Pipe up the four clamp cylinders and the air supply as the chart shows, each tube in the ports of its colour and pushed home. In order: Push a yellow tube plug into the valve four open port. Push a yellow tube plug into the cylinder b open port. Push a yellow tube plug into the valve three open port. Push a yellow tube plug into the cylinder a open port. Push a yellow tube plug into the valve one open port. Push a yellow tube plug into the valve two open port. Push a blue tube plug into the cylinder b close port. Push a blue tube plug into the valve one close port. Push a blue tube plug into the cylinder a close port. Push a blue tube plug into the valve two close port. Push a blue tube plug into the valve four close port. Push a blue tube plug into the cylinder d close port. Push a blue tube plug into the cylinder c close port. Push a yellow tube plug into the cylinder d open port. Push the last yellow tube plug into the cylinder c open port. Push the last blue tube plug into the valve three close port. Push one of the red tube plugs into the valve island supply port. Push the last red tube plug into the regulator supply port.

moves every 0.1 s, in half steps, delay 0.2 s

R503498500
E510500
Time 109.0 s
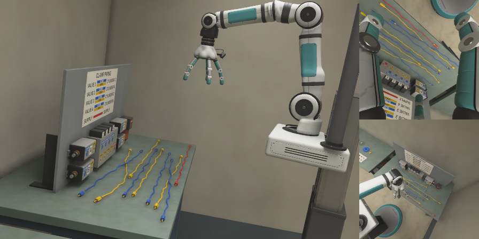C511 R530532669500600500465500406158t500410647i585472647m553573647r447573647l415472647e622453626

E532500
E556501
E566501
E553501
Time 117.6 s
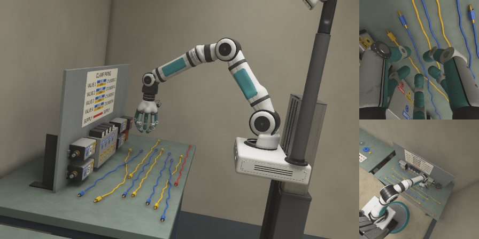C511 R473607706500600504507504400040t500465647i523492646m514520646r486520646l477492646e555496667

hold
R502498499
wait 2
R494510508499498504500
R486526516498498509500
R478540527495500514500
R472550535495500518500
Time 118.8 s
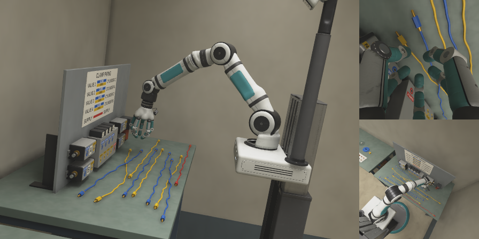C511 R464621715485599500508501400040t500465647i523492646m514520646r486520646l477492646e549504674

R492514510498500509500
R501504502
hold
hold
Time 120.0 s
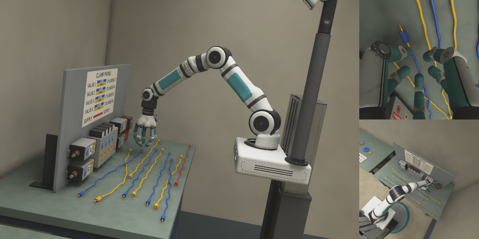C511 R475627714504600499517498401040t500465647i523492646m514520646r486520646l477492646e546506675

hold
hold
Rl490497500
Rl488496501
Rl481494505
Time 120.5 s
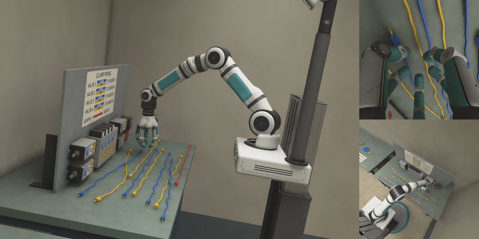C511 R477628714508600499518498402040t500465647i523492646m514520646r486520646l476492646e546507675

Rl481494504
Rl481494502
Rl480494501
Rl480494499
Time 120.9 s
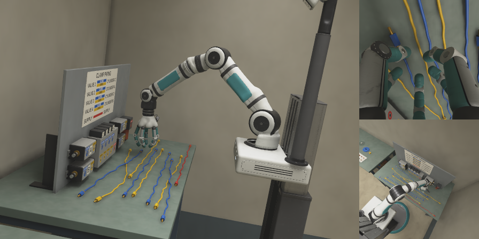C511 R477628714508600499518498402040t500465647i523492646m514520646r486520646l456486651e546507675

Rl480494498
Rl482494497
Rl487495498
Rl490497498
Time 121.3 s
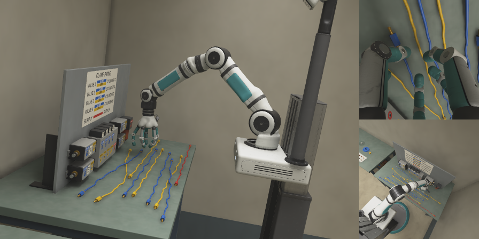C511 R477628714508600499518498402040t500465647i523492646m514520646r486520646l433478650e546507675

Rl492497499
R502500499l493498499
R498512499l494498499
R492524500
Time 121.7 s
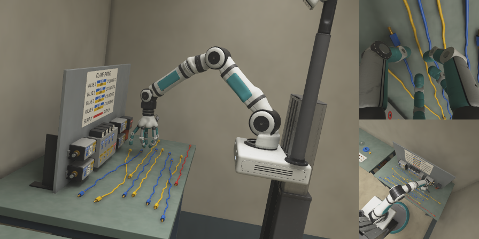C511 R477628714508600499518498402040t500465647i523492646m514520646r486520646l418473648e546507675

R490530501
R492526500
R496520501
R498516501
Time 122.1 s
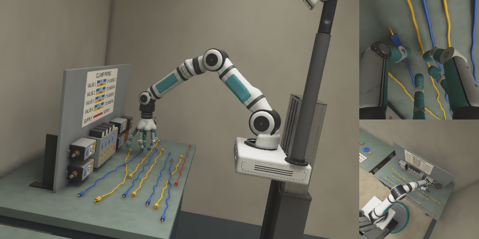C511 R475633714509600499518497402040t500465647i523492646m514520646r486520646l415472647e543511676

R500512500
R500512500
R504510499
R508508500
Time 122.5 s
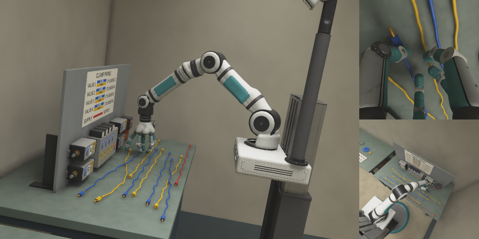C511 R474637714509600499518498402040t500465647i523492646m514520646r486520646l414472647e541513677

R516502500
R527498499
R531498498
R529498498
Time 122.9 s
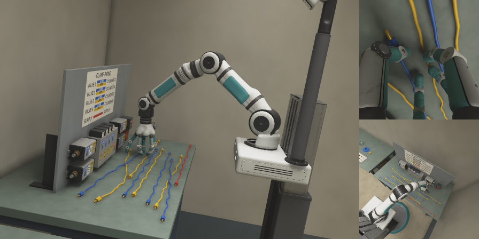C511 R477638714508600499518498402040t500465647i523492646m514520646r486520646l414472647e542511677

R516488500
R502476499
R492468500
R484464500
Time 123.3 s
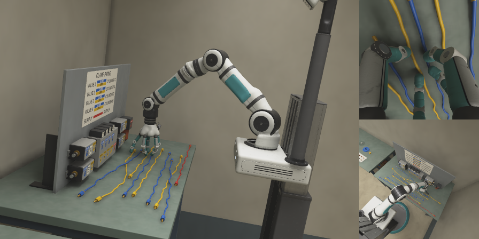C511 R481637714508600499518498402040t500465647i523492646m514520646r486520646l414472647e545508677

R478460502
R474460505
R485474504
hold
